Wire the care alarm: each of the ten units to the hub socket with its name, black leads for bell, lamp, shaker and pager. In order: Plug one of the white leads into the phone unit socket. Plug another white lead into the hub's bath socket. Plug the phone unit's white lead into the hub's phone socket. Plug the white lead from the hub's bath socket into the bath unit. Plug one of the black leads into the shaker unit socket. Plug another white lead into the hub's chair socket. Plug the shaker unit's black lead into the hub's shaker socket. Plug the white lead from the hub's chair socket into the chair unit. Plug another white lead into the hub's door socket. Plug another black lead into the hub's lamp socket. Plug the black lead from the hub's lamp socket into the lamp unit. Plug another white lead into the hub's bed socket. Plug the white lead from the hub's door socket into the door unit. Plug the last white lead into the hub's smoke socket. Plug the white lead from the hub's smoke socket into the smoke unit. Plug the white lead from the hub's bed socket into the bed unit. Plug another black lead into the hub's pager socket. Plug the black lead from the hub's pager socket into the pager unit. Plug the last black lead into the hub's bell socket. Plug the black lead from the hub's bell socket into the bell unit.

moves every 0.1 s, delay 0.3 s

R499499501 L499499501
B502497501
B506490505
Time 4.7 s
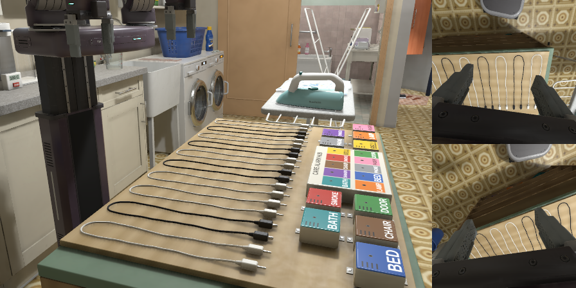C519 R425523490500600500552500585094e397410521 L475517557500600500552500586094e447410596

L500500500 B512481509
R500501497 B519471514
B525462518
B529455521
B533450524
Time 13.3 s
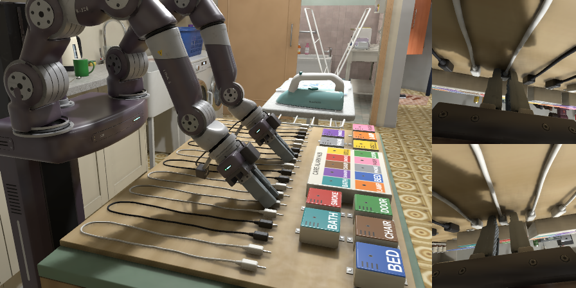C519 R531591425568570478531500595012e457490446 L552590487568571480528501596012e485489515

hold
R489493502 L489494502
R480483505498497501500 L480484504498498501500
R482471506487485504500 L481471505486485504500
R487466505474471507500 L487465505474472507500
R494461504467464508500 L493461505467466509500
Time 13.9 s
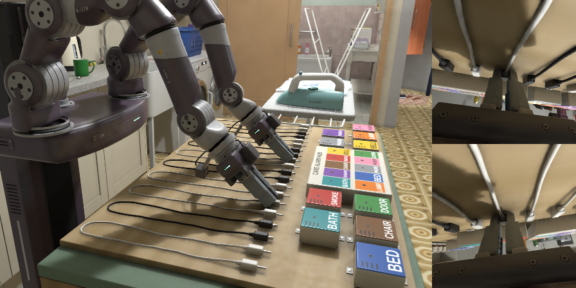C519 R529590425567571478530500595012e456489446 L551590487567571480528500596011e484488515

R498458504466462508500 L497459505466464509500
R505458506466461506500 L504459508466464509500
R512460508465460505500 L511461511465464508500
R524467510464459503500 L521468515465464507500
R533476512464460501500 L530477518466465507500
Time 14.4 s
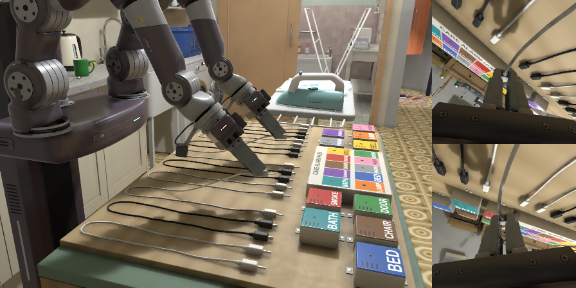C519 R524573428569570481482542589012e444476448 L545572489568570480481543588011e473474521

R539486513464461500500 L536486519466466507500
R541491513464462499500 L538492519466467506500
R541495511464465499500 L537497519466469507500
R540499511463468500500 L537500519467471507500
R539505510463471502500 L536505519467473508500
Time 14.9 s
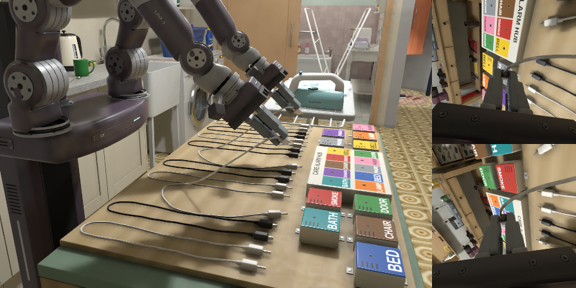C519 R537558433575565490436576514012e444473450 L557558497570569481434573520012e471470529

R537512508464475504500 L533512517468474510500
R529523506465478507500 L526523513468476512500
R519531503466481510500 L517531508470477513500
R508529499467483513500 L507530503471478514500
R500522498471486514500 L500522499473480514500
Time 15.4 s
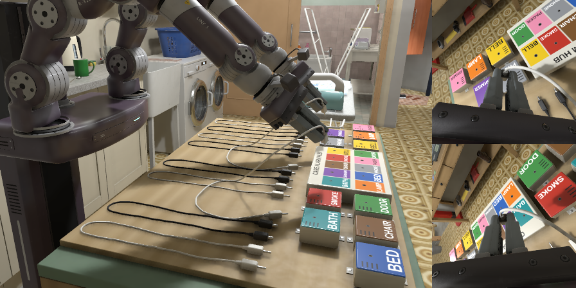C519 R560561438576564490450548428012e459488452 L578561507569568476435544438012e483486535

R497512499482492509500 L497511499483488509500
R497504500493497503500 L497503500494496504500
hold
L498500499
hold
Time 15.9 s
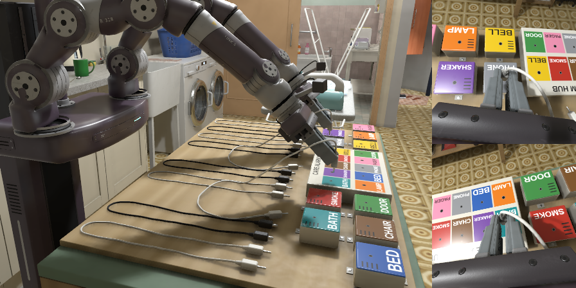C519 R564573438567571476466500406012e465496455 L582572508563570467455499411012e488493537

hold
R498500500
R497499500 L497498500
hold
hold
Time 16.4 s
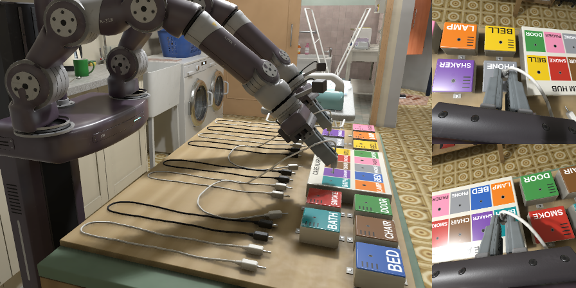C519 R564573438567571476466500406012e465496455 L582573508562571467454499411012e489493537

hold
hold
R498506500 L499506500500500499500
R498512499 L500512500
R498515499 L500514501
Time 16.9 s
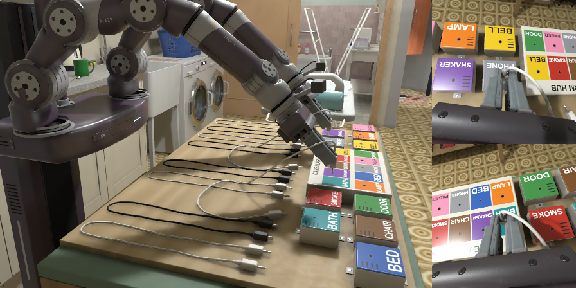C519 R563573438567571476466500406012e465496455 L581573508562571467454499411012e488493537

R498513500 L499513501
R498508500 L498507500
R499504500500500501500 L498507500
hold
hold
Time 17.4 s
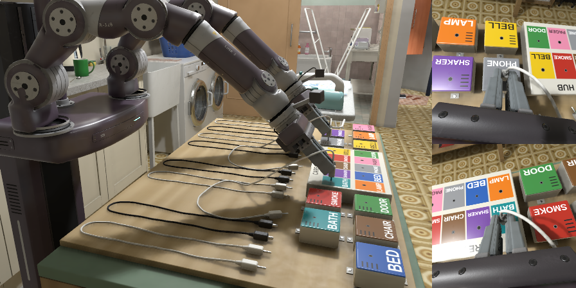C519 R563578438567570476466500406012e466500455 L582577508563570467454499411012e489497537

R499508500500500501500 L499509500
R500514499500500502500 L500515499501500502500
R500517499501500503500 L500518499
R501519499 L500520499501500503500
R501519499 L501520499
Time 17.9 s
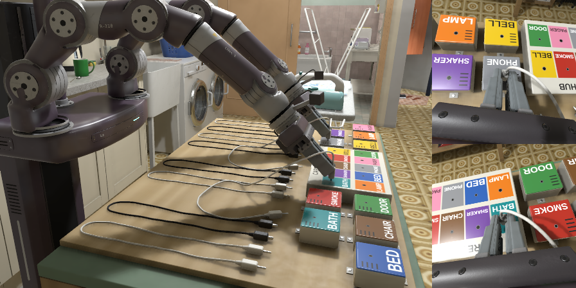C519 R563579438567570476466499406012e466501455 L582579508564570467454500411012e489499537

L500516499
hold
hold
hold
R500508500500500502500 L500509499501500502500
R499502500500500501500 L499502500501500501500
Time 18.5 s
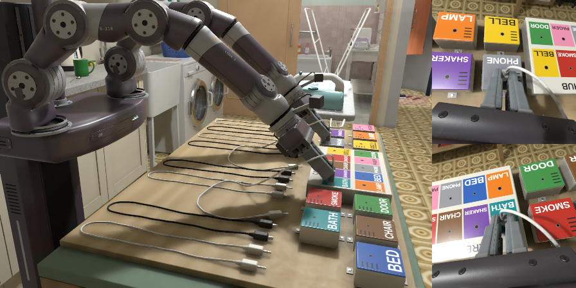C519 R563581438567570476466500406012e467503455 L582580508564569467454499411011e490501537

R499499500 L499499500
R499497500 L499497500
L499497500500500500500
hold
hold
R499497500500500499510 L499497500500500499510
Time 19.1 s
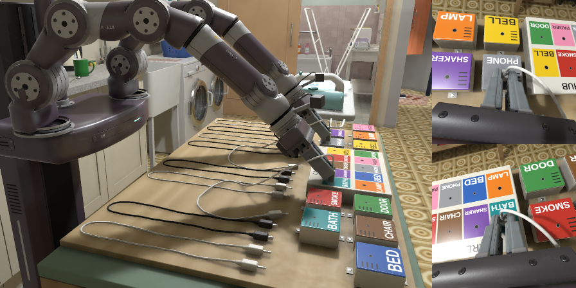C519 R563581438566571476466500406012e466502455 L582580508563570467454499411011e489500537

R499497500499500499506 L499497500500500499506
hold
hold
R497500500 L497499500
R488493503 L489492505
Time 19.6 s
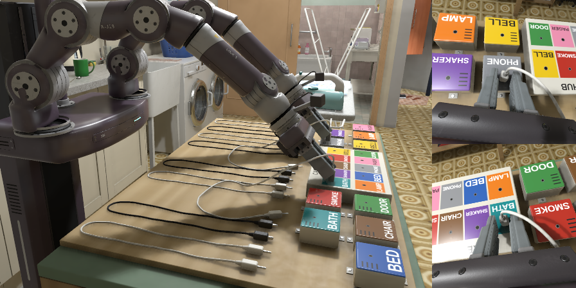C519 R563580438567571476466500406018e466501455 L582579508563570467454500411020e489499537

R478484507503501499500 L480484510502501499500
R473476510514506495500 L474476514514506494500
R473474511527513491507 L473472515527513488504
R472472509535518490500 L471469511534518486500
R470471506537521491500 L468468505536520488500
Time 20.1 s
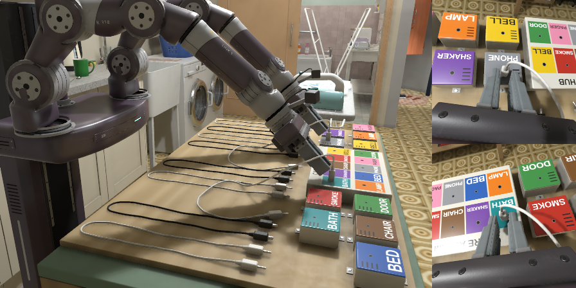C519 R559577439567571476466501406018e462498456 L578577510564570467454501411017e485496539

R467473498537524493500 L467471493537522489500
R466476489538526494500 L467477480537525490500
R467483478538529495500 L470485467537528491500
R469489470538532496500 L474491460537531492500
R473495465538534496500 L477496456537532492500
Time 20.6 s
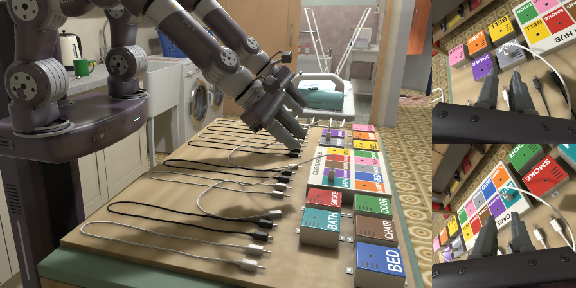C519 R543561442574567494442559444025e443479452 L561560513573567487436560452021e466477536

R475498463538535497500 L479499455537532492500
R476503462537534497500 L480503455536531493500
R478510462536533498500 L482507456535530495500
R484520466535531499500 L486516459535528497500
R491529473534528500500 L491526464535526498500
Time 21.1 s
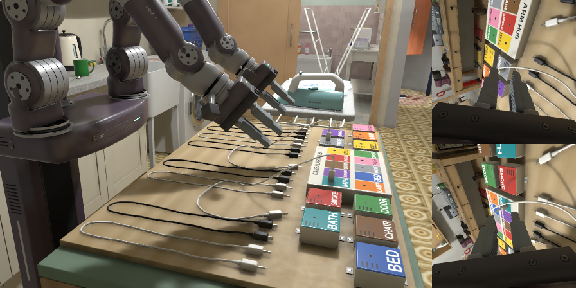C519 R528557425577563494441575530025e438471445 L548557491577563489444575535021e464472523

R499538485534524502500 L498536477534522500500
R504540495533522503500 L503542490533519503500
R505533501532520505500 L505536499531517505500
R503523504529517506500 L503526503528515507500
R500511503518510504500 L500513504518509505500
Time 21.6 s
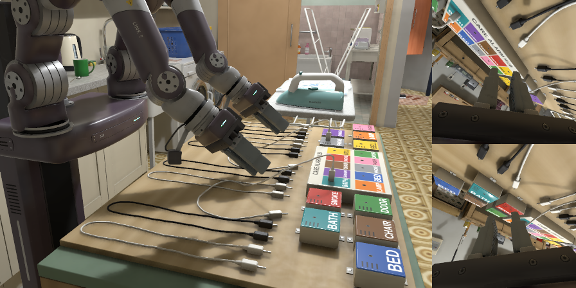C519 R523572412574567497473534590025e446478433 L544571474575566495476534591021e470481507

R499503502507504502500
L499499502501501500500
R499498502
R501500501 L501501501500500500504
R508507502500498499500 L509508502500498499500
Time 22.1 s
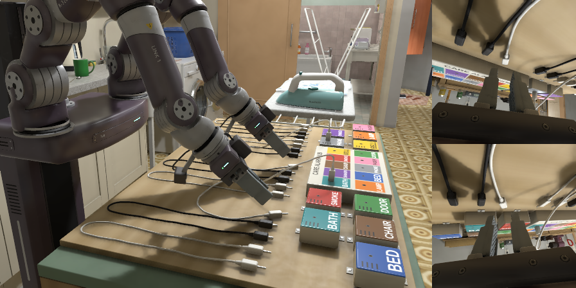C519 R525581412570571506491500600025e451482429 L545580474570571505492501600021e474486503

R515515503 L516516503500497499500
R513519503 L514519502
R506517502 L507518502
R500513502 L500513502
R498508501 L498508501
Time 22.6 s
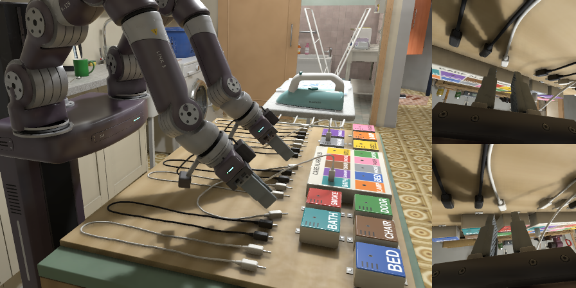C519 R529585413570571507489500599025e455487428 L550585474570571507489501599025e478492501

R498504501 L499504500
hold
R500500501500499500500
R500500501500499500475 L500501501500500500474
hold
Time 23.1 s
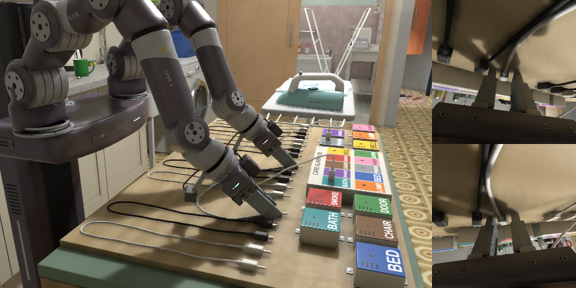C519 R529591413571570507490500599025e457491427 L551590474570571507489501599025e479495500

hold
hold
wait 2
R490492499 L489492501
R480481498501504500500 L480483500502502500500
R478468497511522498500 L481473499511513499500
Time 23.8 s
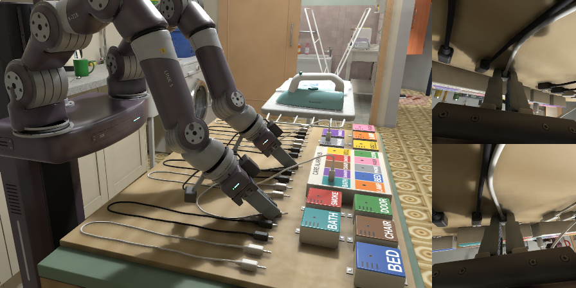C519 R529591413571570508488500599012e457491427 L551590474571570507489501599012e479495500

R482459496522541495500 L488469499521525498500
R484452495527549492500 L495466499526532497500
R484448494528550491500 L498465498527535497500
R483446494529548489500 L501463496528537497500
R482446494528545487500 L505464494528539496500
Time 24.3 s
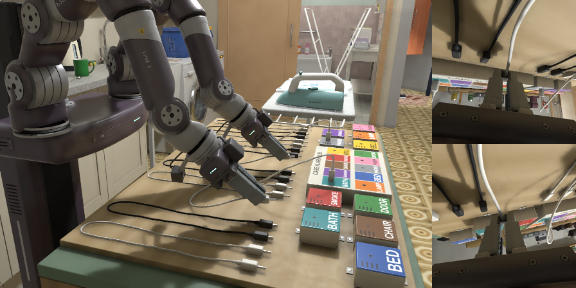C519 R521577411574566493527480594012e446477434 L544579473573568503513481597012e472484503

R482446494527542485500 L513469491528541495500
R483445495528539484500 L521475489528543494500
R486446494528535484500 L528482488528544493500
R493448493527532484500 L531487487528546492500
R510464491527528484500 L532492486528547490500
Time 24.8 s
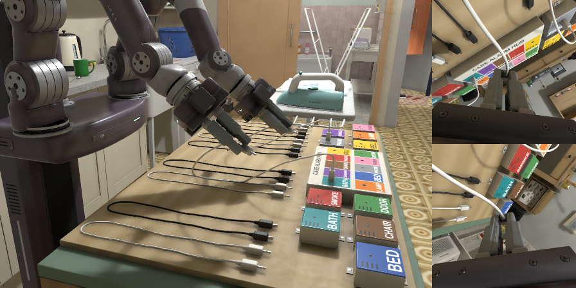C519 R512549407572560465569433528012e426462448 L547562470574565484564438546012e470475513

R528484489528525484500 L532495486527546489500
R539507488528523485500 L533498487526543487500
R541523491528521486500 L534499488526540486500
R540532494528519486500 L534500488525536485500
R538535496529517487500 L533502489524532484500
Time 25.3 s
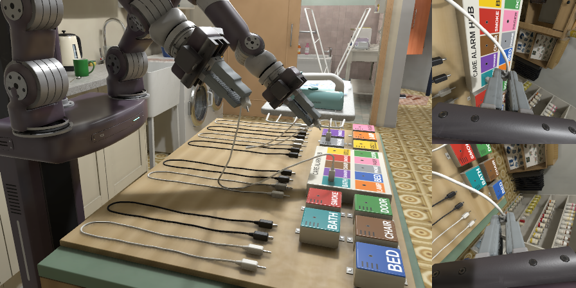C519 R514532403568560458547420464012e422458450 L562558464563567461556426464012e479478517

R535538496529515489500 L532508491523527484500
R532542497529514490500 L530513492523522483500
R526546498529514492500 L524522495524517484500
R519546500529514494500 L515528498524513484500
R510539502529514496500 L507526501525509486500
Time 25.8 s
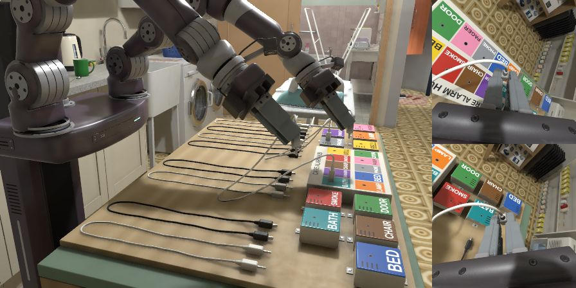C519 R537552398569565468508450414012e445479440 L581560458555572457494452412012e493497513

R503528503527513497500 L502519501524506488500
R499514503518508498500e501520494 L500509501516503492500e499514489
Le500508495
R498499501
hold
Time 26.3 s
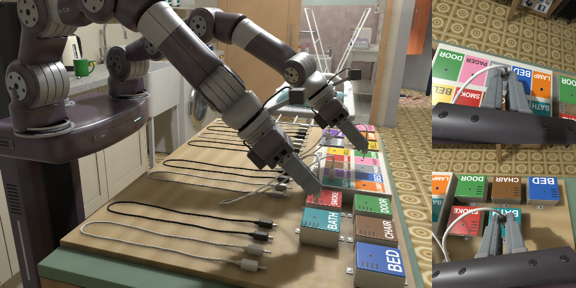C519 R544572398570570486482498402012e451494433 L588572458566572477470498405012e494507506

hold
hold
hold
R499498502
hold
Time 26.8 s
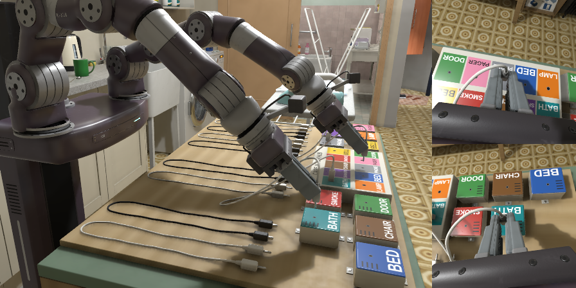C519 R544572398570570487481500402012e450496434 L588572458567571479470500405012e494508506

hold
hold
R499506500500501500500 L499506502
R499513500 L500513502
R499516500 L500516502
R499513500499500500500 L500513502
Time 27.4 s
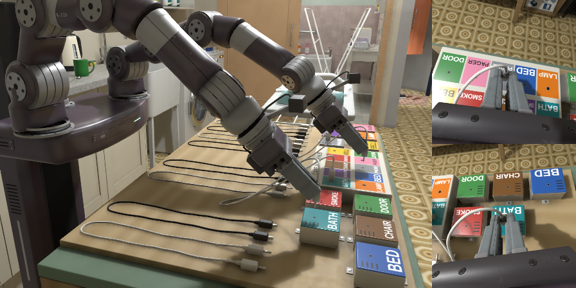C519 R544572399570570487481500402012e451495434 L588572458567571479470500405012e494508506

L498508501
R499503501 L498508501500500500500
L499503501
hold
R499501501 L499502501
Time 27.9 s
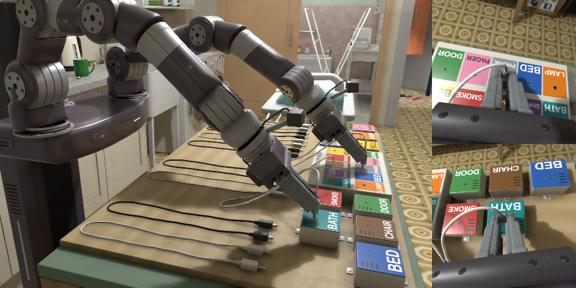C519 R544578398570570486481499402012e451500433 L588578458568571479470500405012e495511505

R500505501500500501500 L499506501500500501500
R500511501500500502500 L500512501500500502500
R501515501 L500516500501500502500
R501517501501500503500 L500519500501500502500
R501515501 L500517500
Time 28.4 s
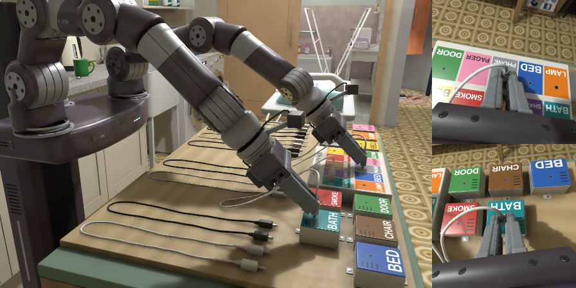C519 R544579398570570486481499402012e452501433 L588579458568570478470500405012e495512505

hold
L501517501501500504500
hold
hold
hold
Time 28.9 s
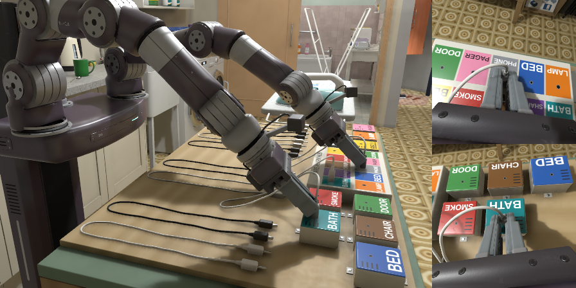C519 R544580398569570485480499402012e453503433 L588580458568570478470500405011e496515505

R500507501501499502500 L500509501501500502500
R499501501501499501500 L499502501500500501500
R499498501500500500500 L499499501
R499496501500500500500 L499497501500500500500
hold
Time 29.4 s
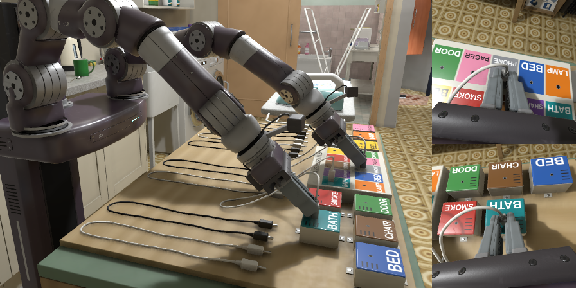C519 R544580398570570485480499402012e453502433 L588580458568570478469500405011e496514505

hold
hold
R499496501499500499510 L499497501500500500510
R499496501500500499506 L499497501500500500506
hold
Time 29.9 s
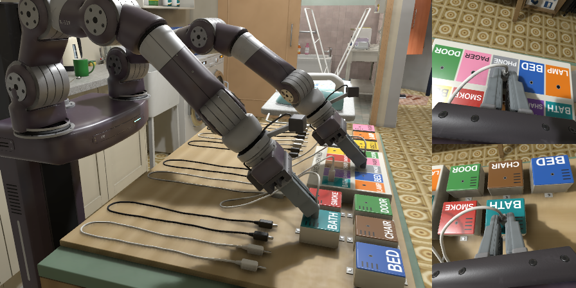C519 R544580398569571486481500402012e452501433 L588580458567571479469500405011e495512505

R498499501500500500500
R493496502 L493496503
R483489504 L483488506
R474479506491495502500 L473479509492493504500
R469473506476487505500 L468473510478481512500
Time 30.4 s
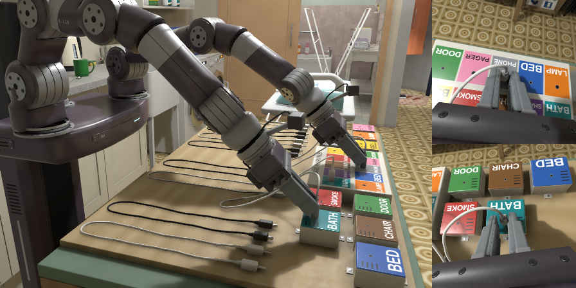C519 R544579398569571486481500402018e452501433 L588579458567571479469500405017e495512505

R468469509465479508508 L465469514468471517508
R468466515461474510500 L464468519465466519500
R473468525459471511500 L463471527465464519500
R481475538459468511500 L465476536465462518500
R491483547460465512500 L470484543466461516500
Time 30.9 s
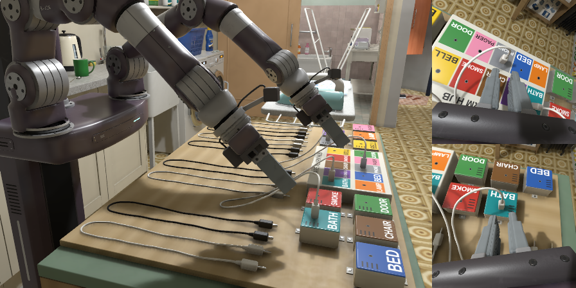C519 R532569401568569477498470404025e440490440 L576569462563573474494472404025e488493510

R499491550462464512500 L475491546467461514500
R504497551462463512500 L479496548467461513500
R507502553461461512500 L480500550466459513500
R508507553460460512500 L481506551464459513500
R511517550461461513500 L484515551464458513500
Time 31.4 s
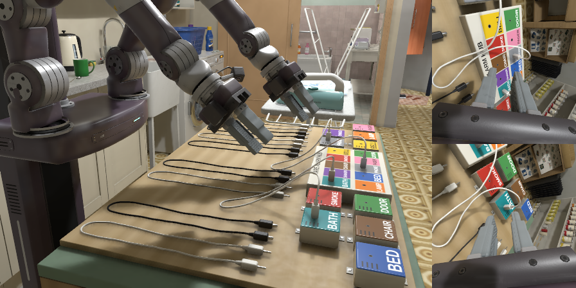C519 R524557423572563469555422470026e433474453 L558558483561572468563431465025e474472527

R512528541462463514500 L490526544465458513500
R513540525463466516500 L499540529466459514500
R511544510465468518500 L505546514467461515500
R508539502467470520500 L506539505468461516500
R503526499473475517500 L503524501474467513500
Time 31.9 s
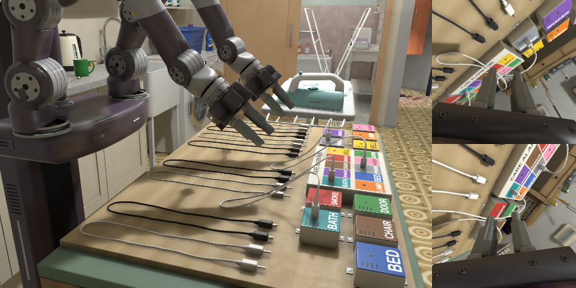C519 R530566446575562476561451562026e446477460 L551566507568568472568455558025e476472534

R499511499485486510500 L499510500485481507500
R497501500495495503500 L498501500495494502500
R498498500
hold
hold
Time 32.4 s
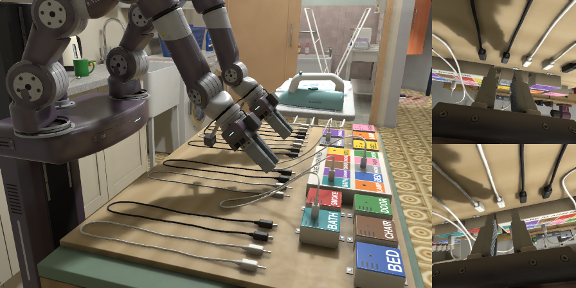C519 R533580447566571475535500594026e455482461 L554580509567571478531501595025e483479531

hold
R499499499
R499499499
hold
hold
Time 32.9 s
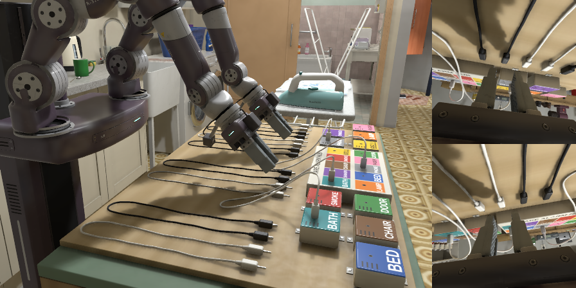C519 R533580447566571475535500594026e455482461 L554580509567571478531500595025e483479531

R507509497500502500500 L507509497500501500500
R514518494500503500500 L513518495500503500500
R513521494 L512521496
R506518497 L505517498
R500513500 L499512500
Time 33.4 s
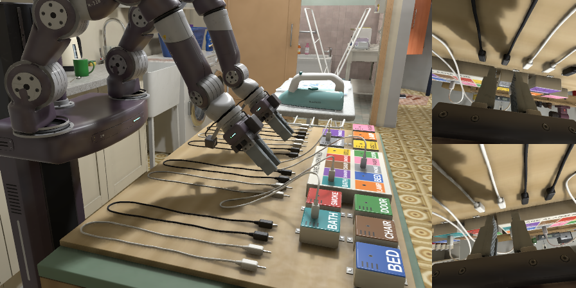C519 R536584446566571474537500593026e459486460 L557584508566571476533500594025e487482531

R497509501 L498508500
L499504500
hold
hold
R500501500500500500474 L499502500501500500474
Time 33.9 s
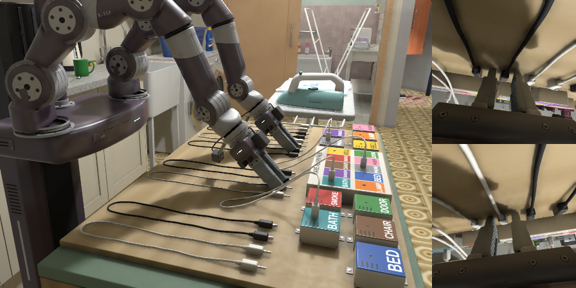C519 R538591445566570473537500593026e462491460 L558590507566571476534500594025e490487530

hold
L499502500500500501500
hold
hold
hold
